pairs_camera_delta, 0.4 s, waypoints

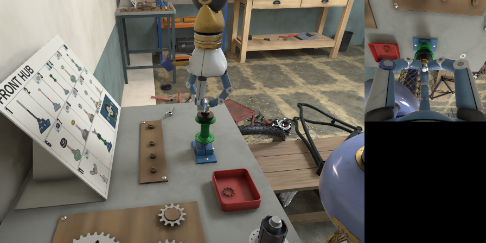R 57 -37 646, 1 85 53, 33 -50 80, 13, tips 0 -16 133, 12 6 132, -13 6 132. Base. Camera 451, -1 -85 -53

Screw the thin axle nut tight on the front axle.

position x=+1 y=+1 z=+0 rotation rx=+0.8 ry=+24.0 rz=+15.1 grip=-1 thumb thumb_x=+0 thumb_y=-1 thumb_z=+0 index index_x=+1 index_y=+0 index_z=+0 middle middle_x=-1 middle_y=+0 middle_z=+0 | base forward=+0 left=+0 turn_left=+0.0
